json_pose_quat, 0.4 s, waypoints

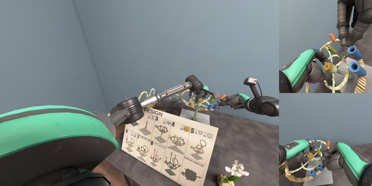R 691 112 245, 3 72 -70, 100 -4 0, 0, tips 14 41 124, 23 49 125, 6 50 125, -10 41 60, -21 40 54. L 726 223 202, 22 13 -97, -97 15 -20, 32, tips 15 -23 124, 24 -70 126, 6 -70 125, -10 -40 65, -22 -40 58. Base. Head 48 28. Camera 113 68 608, 53 66 -53, 74 -67 -9
{"right": {"position": [0.691, 0.112, 0.245], "rotation": [0.270, -0.663, -0.640, -0.280], "gripper": 0.000, "thumb": [0.014, 0.041, 0.124], "index": [0.023, 0.049, 0.125], "middle": [0.006, 0.050, 0.125], "ring": [-0.010, 0.041, 0.060], "little": [-0.021, 0.040, 0.054]}, "left": {"position": [0.726, 0.223, 0.202], "rotation": [0.123, -0.651, 0.748, -0.024], "gripper": 0.032, "thumb": [0.015, -0.023, 0.124], "index": [0.024, -0.070, 0.126], "middle": [0.006, -0.070, 0.125], "ring": [-0.010, -0.040, 0.065], "little": [-0.022, -0.040, 0.058]}, "base": [0.000, 0.000, 0.000], "head": [0.843, 0.481]}

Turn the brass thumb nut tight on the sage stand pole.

{"right": {"position": [0.692, 0.112, 0.245], "thumb": [0.014, 0.044, 0.123], "index": [0.023, 0.048, 0.125], "middle": [0.006, 0.048, 0.125], "ring": [-0.010, 0.042, 0.061], "little": [-0.020, 0.040, 0.055]}, "left": {"position": [0.724, 0.220, 0.201], "gripper": 0.031, "thumb": [0.015, -0.024, 0.124], "middle": [0.006, -0.070, 0.126], "little": [-0.021, -0.040, 0.059]}, "base": [0.000, 0.000, 0.001], "head": [0.842, 0.480]}
